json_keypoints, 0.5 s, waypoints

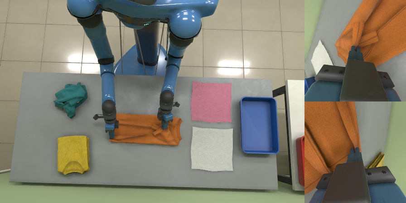R 591 -57 24, 66 12 -75, 73 12 67, 4. L 474 241 41, 66 12 -74, -57 -57 -59, 4. Base. Camera 577 180 1452, -17 -3 -99, -21 98 1
{"right": {"points": [512.6, -70.6, 112.9, 582.7, -58.1, 15.6, 600.2, -55.2, 31.5]}, "left": {"points": [394.8, 226.8, 130.6, 466.9, 234.2, 34.1, 480.5, 247.9, 48.3]}, "base": [0.0, 0.0, 0.000]}

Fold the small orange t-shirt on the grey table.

{"right": {"points": [505.8, -71.0, 117.0, 564.8, -60.7, 10.1, 601.8, -54.0, 42.7]}, "left": {"points": [381.2, 223.9, 131.1, 445.6, 223.3, 26.8, 474.3, 252.7, 56.7]}, "base": [-0.1, 0.1, 0.000]}
